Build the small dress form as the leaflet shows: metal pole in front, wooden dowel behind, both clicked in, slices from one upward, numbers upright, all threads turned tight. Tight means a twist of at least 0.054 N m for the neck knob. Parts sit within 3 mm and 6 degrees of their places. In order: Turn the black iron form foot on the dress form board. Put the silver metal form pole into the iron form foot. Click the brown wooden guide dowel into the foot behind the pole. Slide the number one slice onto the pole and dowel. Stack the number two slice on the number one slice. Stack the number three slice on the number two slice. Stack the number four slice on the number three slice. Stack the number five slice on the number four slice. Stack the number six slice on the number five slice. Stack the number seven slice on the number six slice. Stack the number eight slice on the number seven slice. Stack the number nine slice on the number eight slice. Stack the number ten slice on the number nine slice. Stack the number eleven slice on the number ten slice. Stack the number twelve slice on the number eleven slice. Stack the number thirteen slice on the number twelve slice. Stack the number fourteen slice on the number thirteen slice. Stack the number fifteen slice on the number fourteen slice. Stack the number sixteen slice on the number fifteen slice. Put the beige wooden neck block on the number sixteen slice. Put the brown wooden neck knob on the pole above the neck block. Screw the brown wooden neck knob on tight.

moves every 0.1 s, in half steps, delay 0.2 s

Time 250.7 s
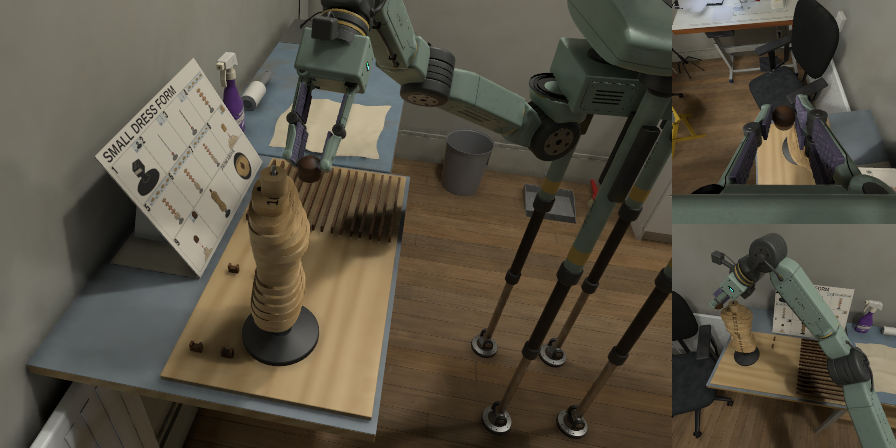C541 R494585387481568429404501527029e551602482

R465514526
R480512516
R492506507
hold
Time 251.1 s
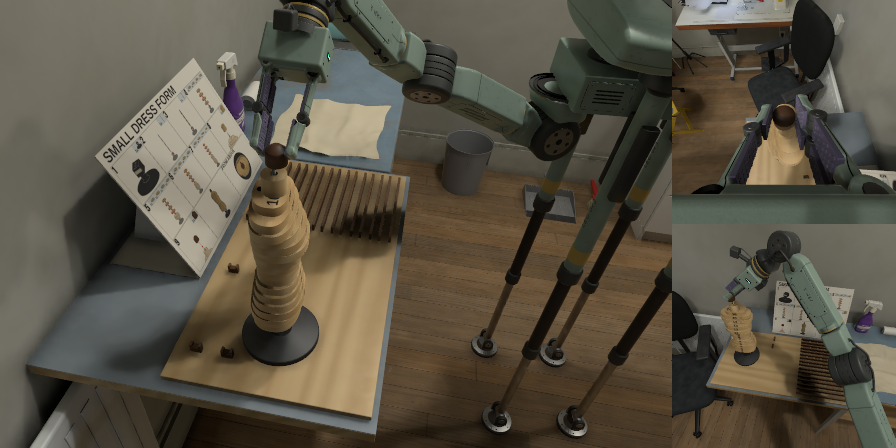C541 R486587393482567428403501524029e550602483

hold
R502504501
R502508501
R502510501
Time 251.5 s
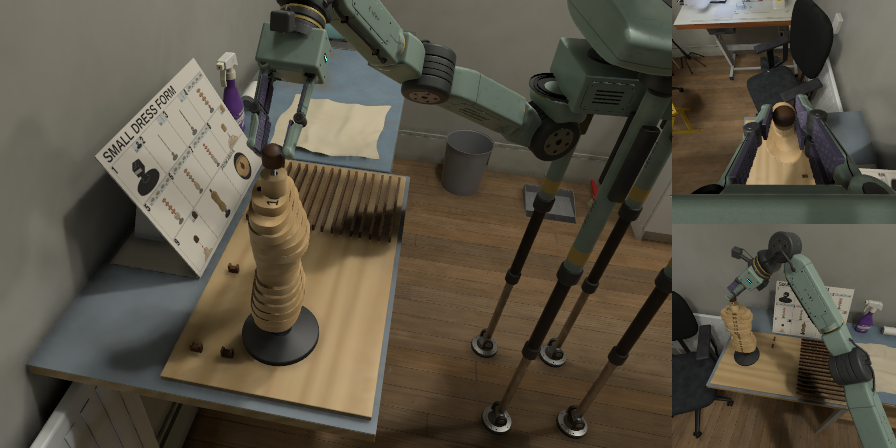C541 R486587393482567428403500524029e550603483

R500510500
R500512500
R500514500
R500508500
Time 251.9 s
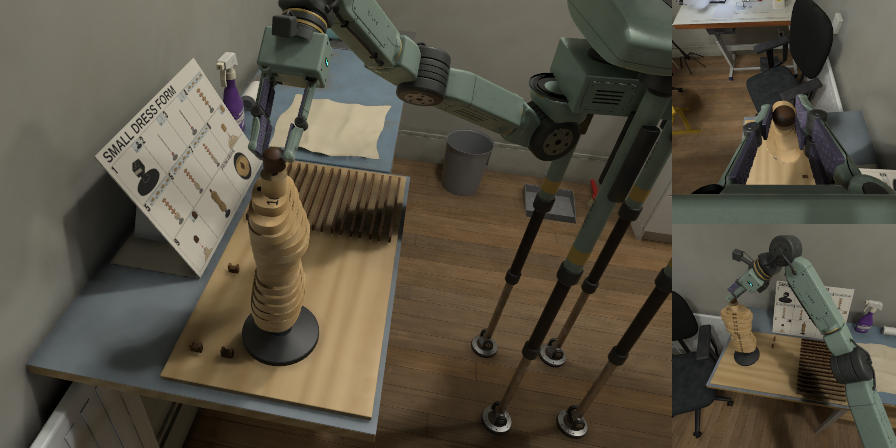C541 R486589394482567428403500525029e548605486

hold
hold
R503504499500508500500
R503504499500516500500
R503504499501526498500e492512514
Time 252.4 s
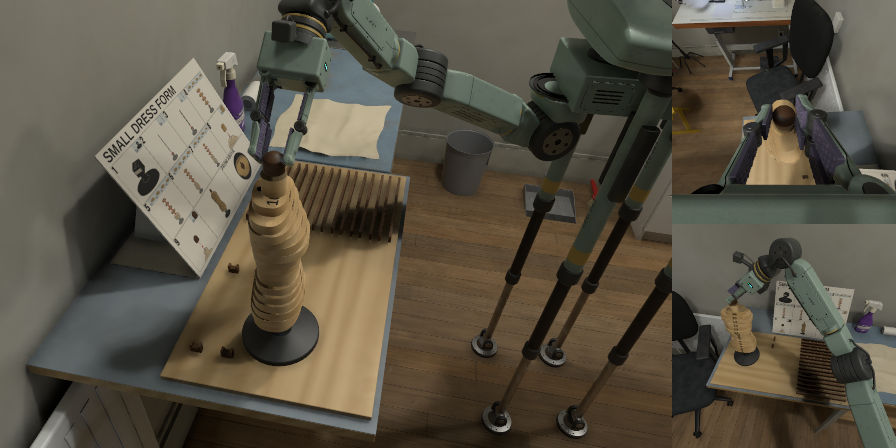C541 R486590394481567428403500525029e547607487

R503504499501534498500
R503504499501536498500
R503504499501536498500
R503504499501538498500
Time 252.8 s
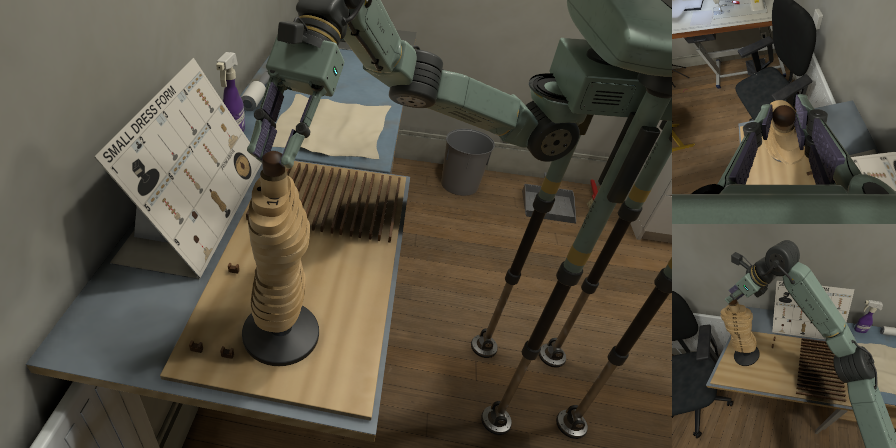C541 R486590393466566434411500546029e546608491

R501504498501538498500
R501504498501538498500
R503504499501538498500
R501504498501538498500
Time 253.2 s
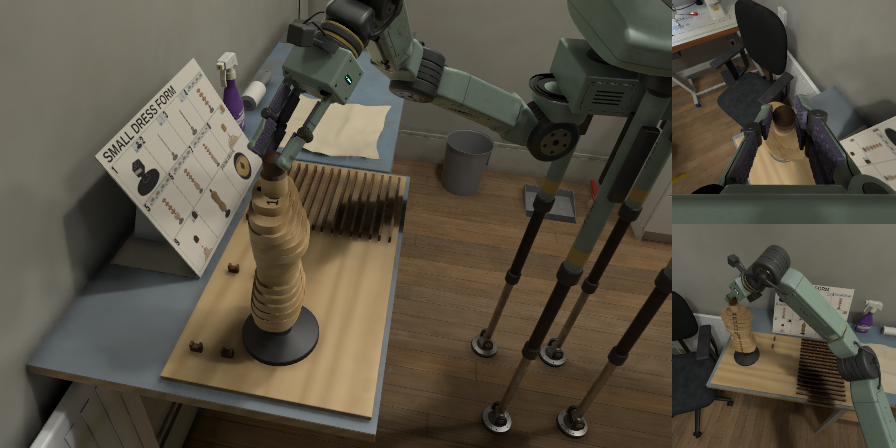C541 R486590393449567446427500568029e547605491

R501504498501538498500e515486469
R501504498501538498500e513498457
R501504498501538498500
R501504498501538498500
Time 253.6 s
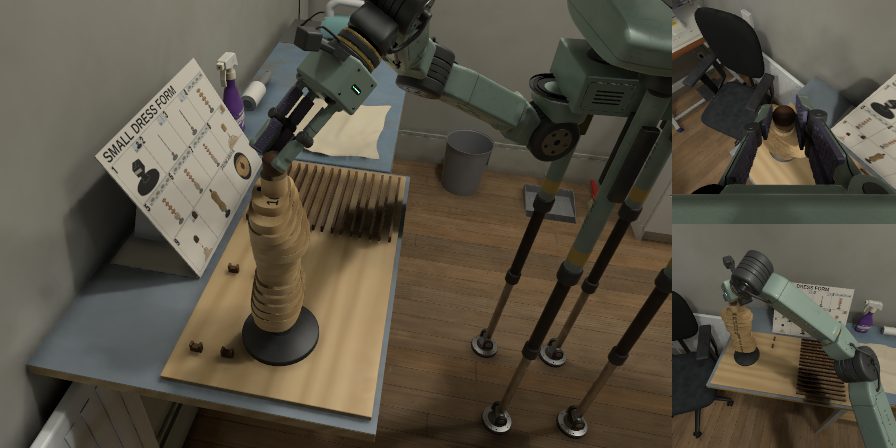C541 R487590393436567462449500586029e550602484

R501504498500540500500
R501504498500538500500
R501504498501538498500
R501504498501538498500
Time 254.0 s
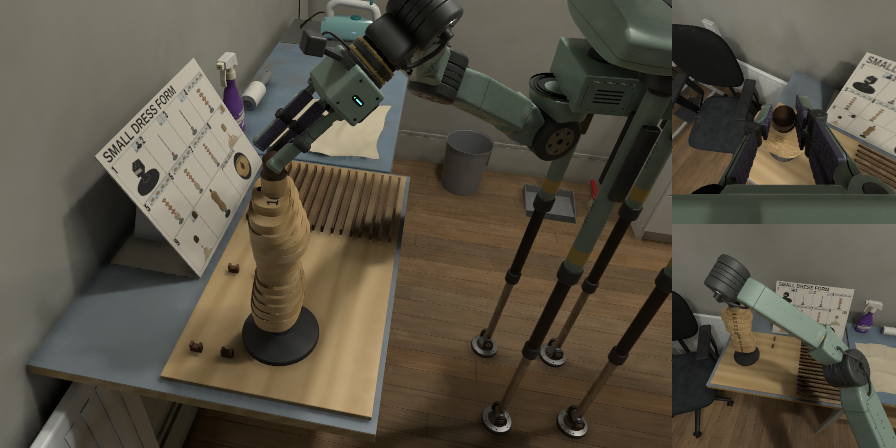C541 R487590393428567482476500597029e556599474

R498504499500538500500
R500504500500530500500
R500504500500522500500
R500504500501514498500
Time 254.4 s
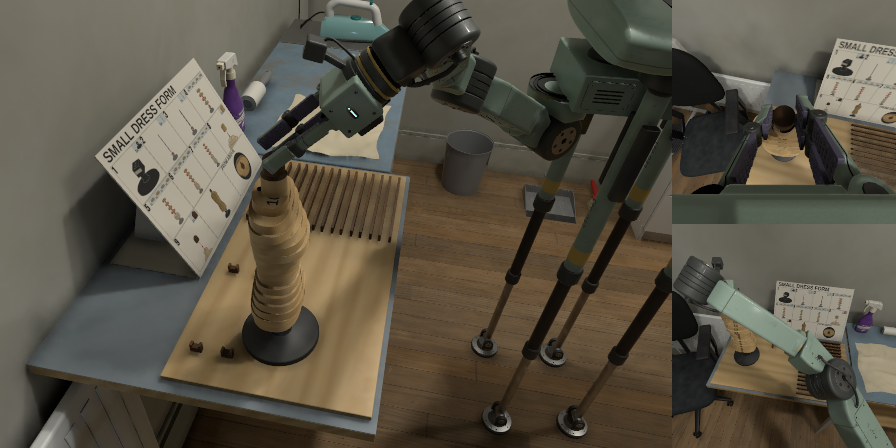C541 R487590392426567501502500600029e566597459

R500504500501506498500
hold
hold
R499504502500500500510
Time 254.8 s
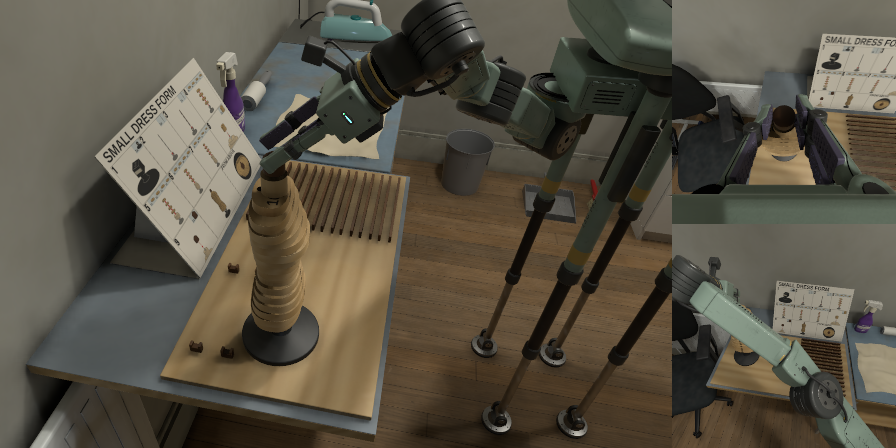C541 R487590392426567507510500599029e571596454

R499504502500500500509
hold
hold
hold
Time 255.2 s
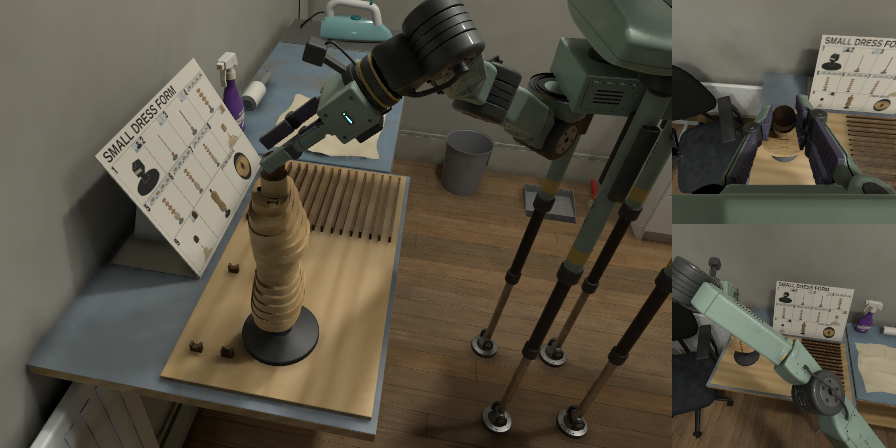C541 R487590392426567507510501599029e570596455

hold
hold
hold
R500500500500498500500
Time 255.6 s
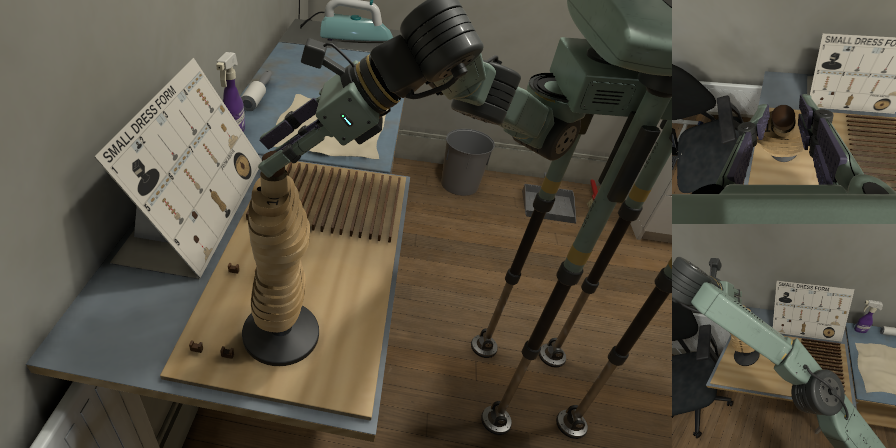C541 R487590392426567507510500599038e570597455

R500500500499488502500
R499500502496476503500
R500500504495464502500e430518589
R500502504494448503500
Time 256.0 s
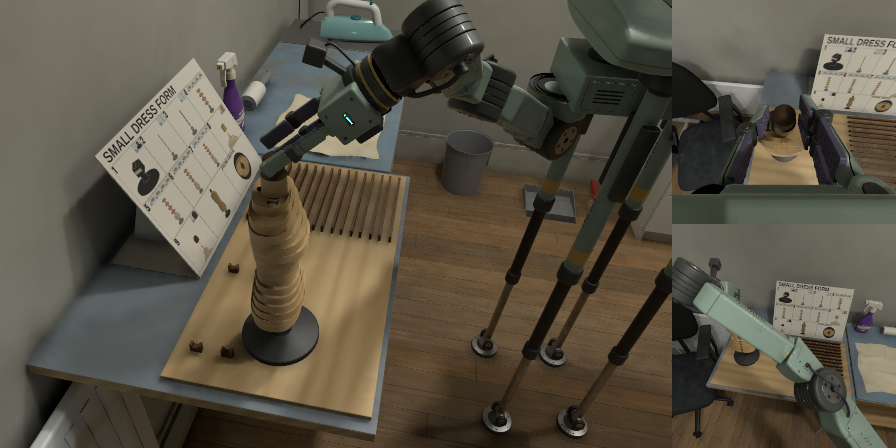C541 R487590392425566502504501600038e563597463

R500502504492434507500
R499500506492428507500
R499500506493426505500
R497500505493426505500
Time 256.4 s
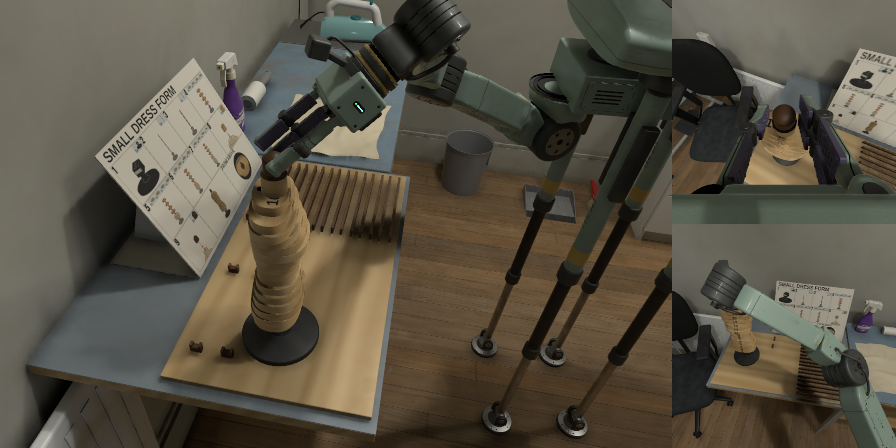C541 R487591393428562469464505593038e548605487

R497498505494426506500
R498498503494426506500
R497500501494428506500e488540493
R495502502496426507500
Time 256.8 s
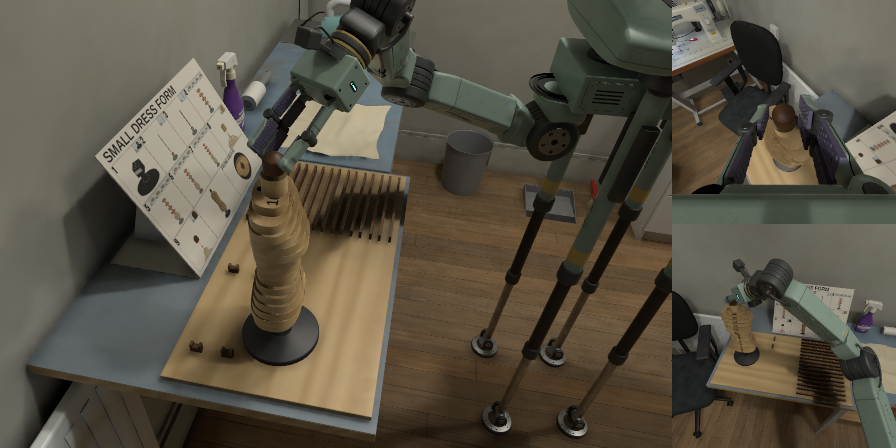C541 R487590394454558433420505560038e542615498

R496502500499430506500
R496500500499444506500
R498500499499458506500
R500500500499478502500
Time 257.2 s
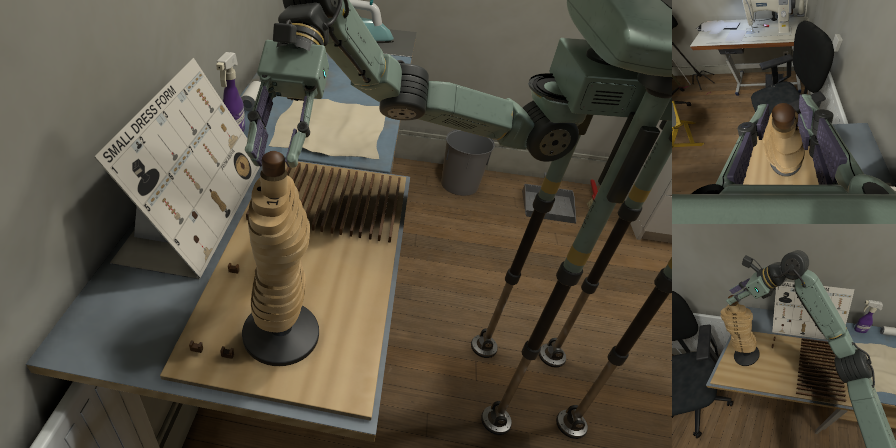C541 R486591395492555417401502510038e544614489

hold
hold
hold
hold
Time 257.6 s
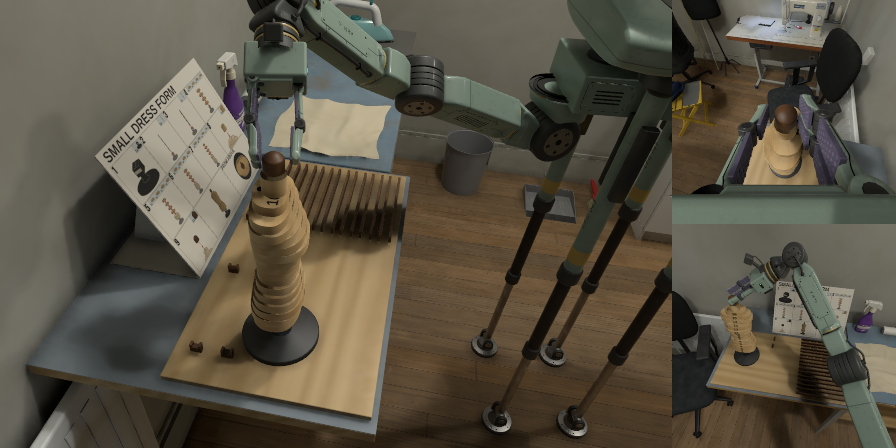C541 R486591395504554416400501495038e547609484

hold
R498500499
R497500501502502501489
hold
hold
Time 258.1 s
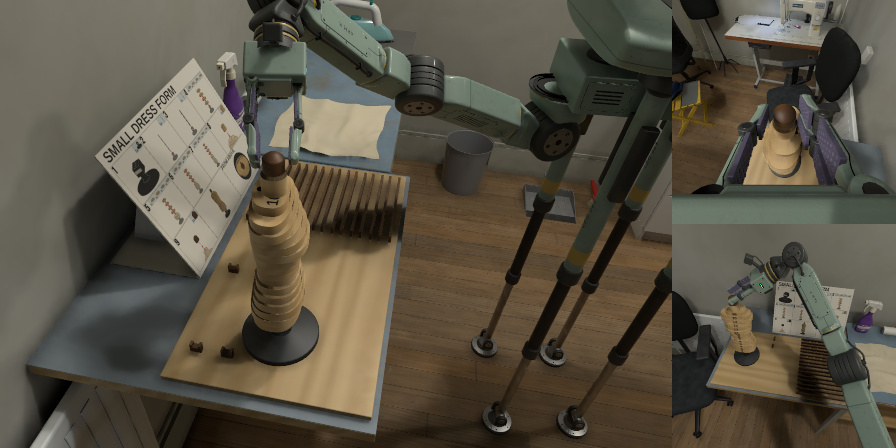C541 R485591394503555417400500497037e547609484

hold
R498500499500502500496
R500500500500514500500
R500500500499530502500
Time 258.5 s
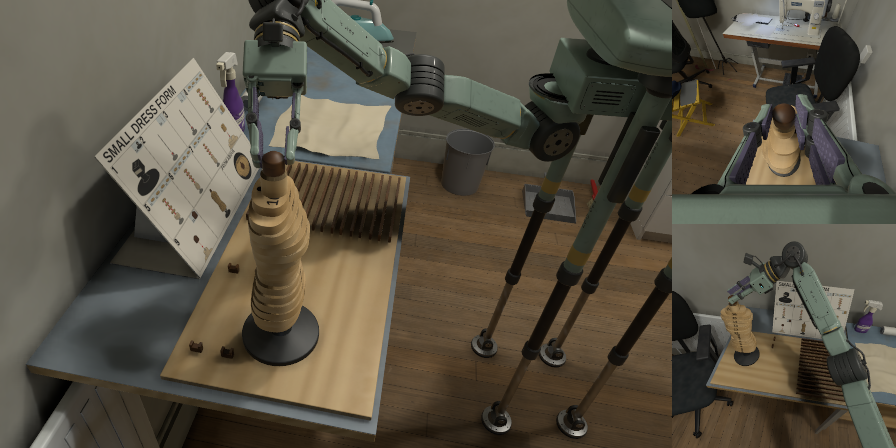C541 R485591395502555417400500497029e547609484

R503500499499548502500
R504500500498560499500e479534559
R505500498498566499500
R504500497498568499500
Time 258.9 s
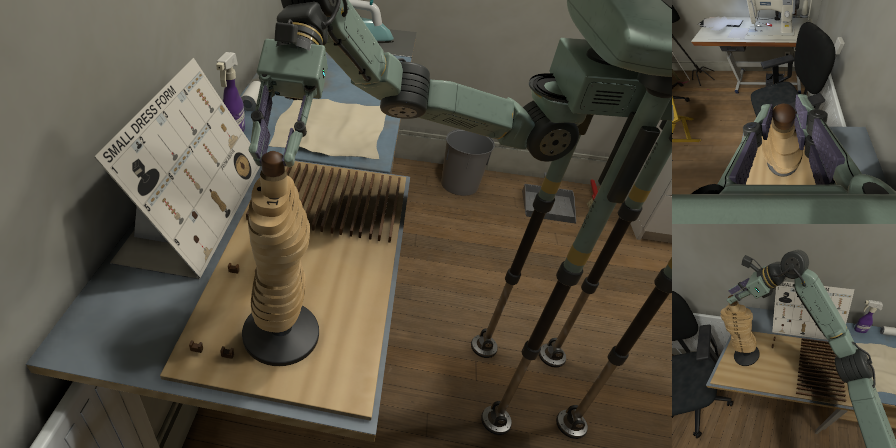C541 R486591394474555421405500531029e541618497

R504502497500568500500
R503502495500568500500
R502502497501568498500e524456454
R502504497500570500500
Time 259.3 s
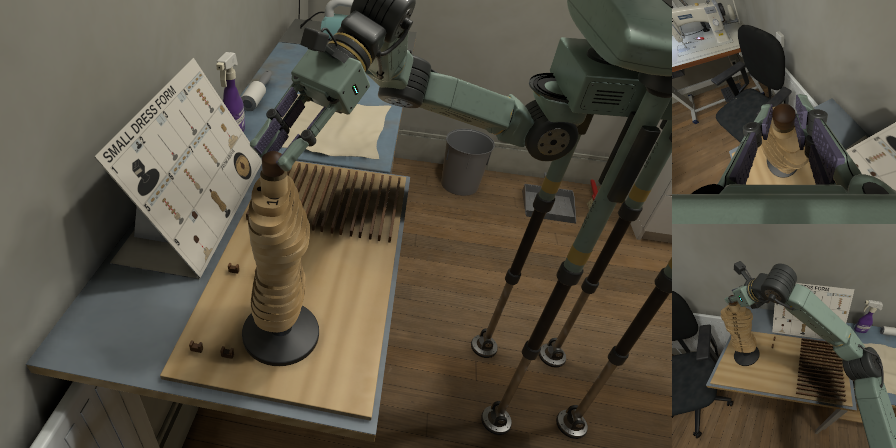C541 R487591394438554443432500574029e543612498

R500504496500570500500
R498504495500572500500
R498504495500572500500
R498504495500568500500
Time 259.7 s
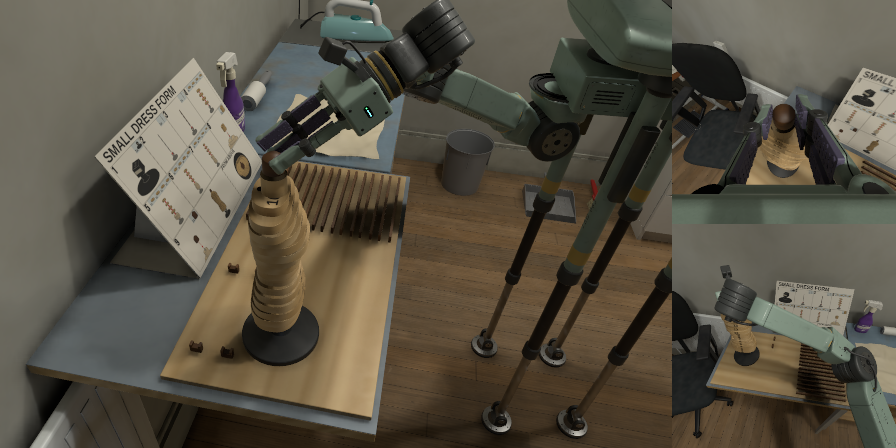C541 R488591393418554483480500598029e552602480

R497504496500556500500
R498504499500540500500
R499502502500522500500
hold
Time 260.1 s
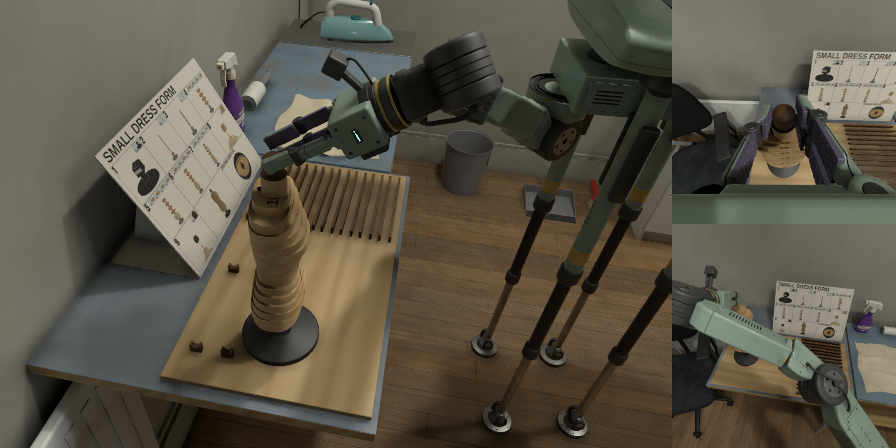C541 R488591392418554518522500598029e568600455

hold
R499502502500500500510
R499502502500500500509
hold
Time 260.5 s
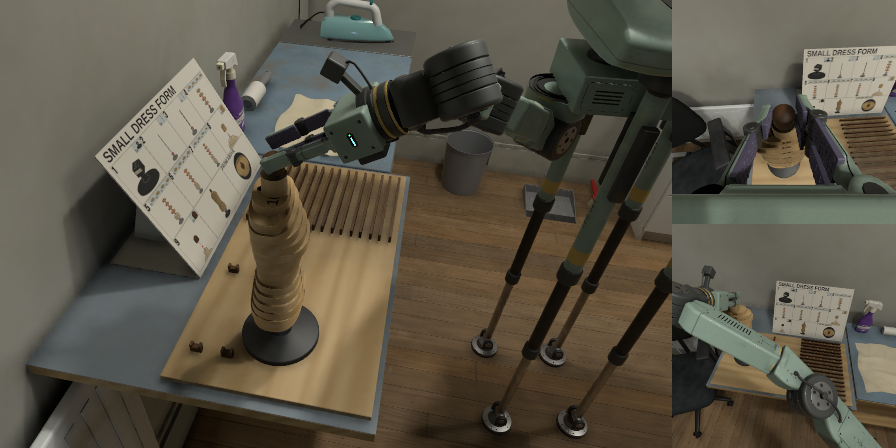C541 R488591392418554521526500597031e571600452

hold
R499504497501496498500
R498502499501484498500
R497500501500470500500
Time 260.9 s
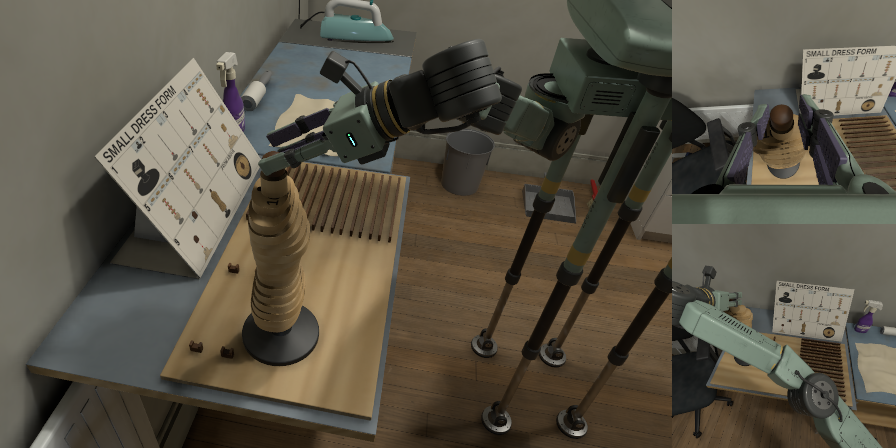C541 R488591392418554521525500597038e570600453

R497500505498452499500
R500502504499434497500e417516632
R499500506501426498500
R499498506501422498500
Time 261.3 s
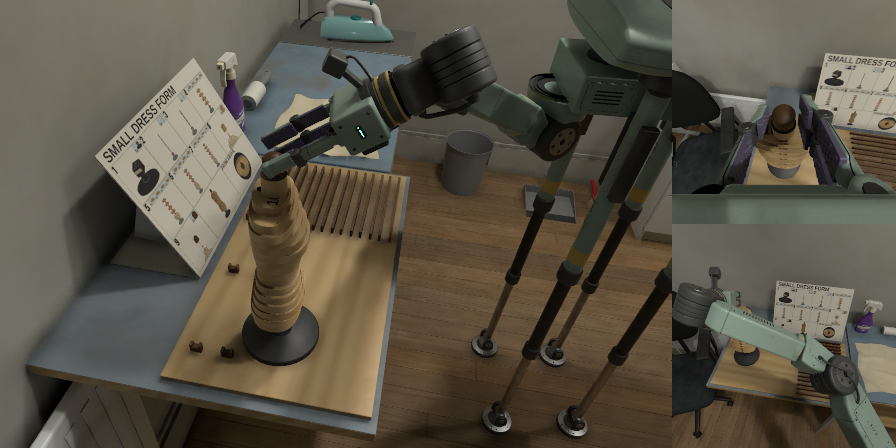C541 R488591392416554492490500599038e554601476

R499498506499420497500
R497498505498420499500
R495498504498420499500
R495498504498420499500e478552522
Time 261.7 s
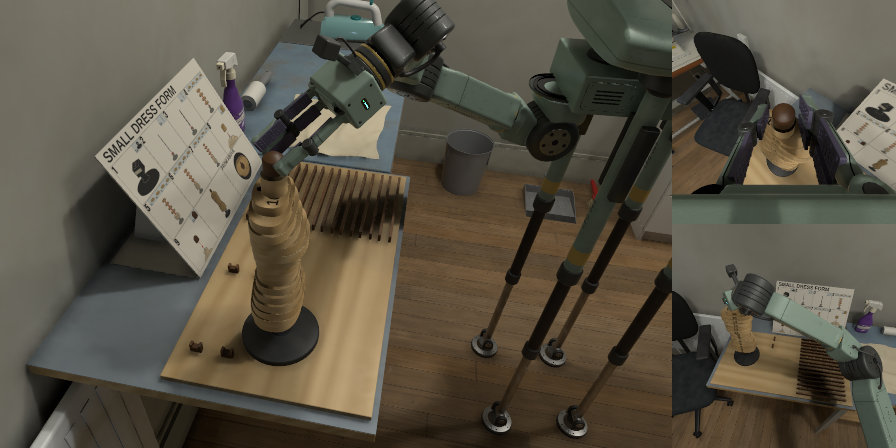C541 R487591394435555447436499577038e544610498

R494498503498422499500
R493498501497426501500
R496498500499434502500
R496500500500446500500
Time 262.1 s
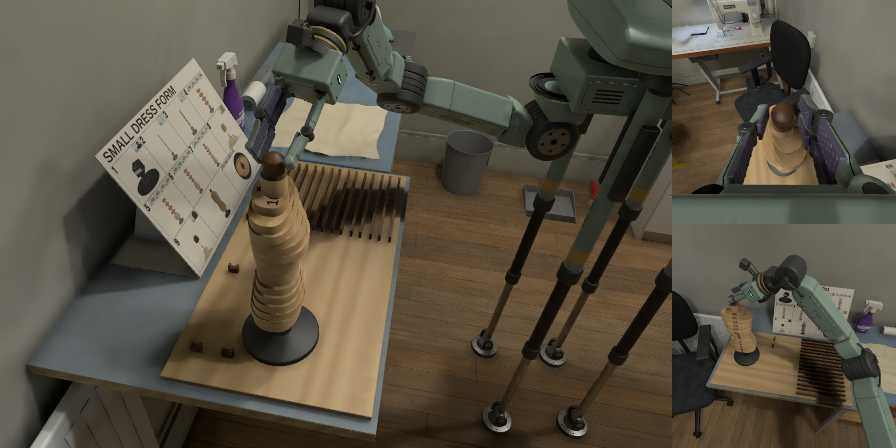C541 R486591394476555420404500529038e541617497

R498498499500458500500
R500500500499476502500
R500500500499492502500
hold
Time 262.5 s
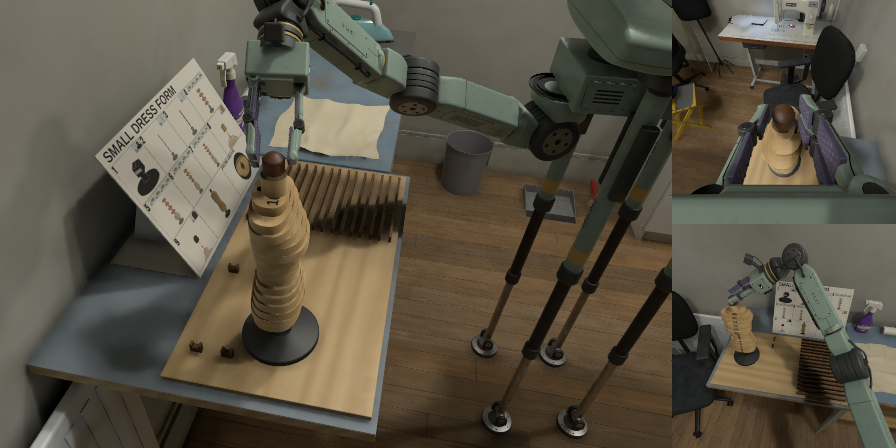C541 R486590394503554416400500497038e546610485

hold
hold
hold
hold
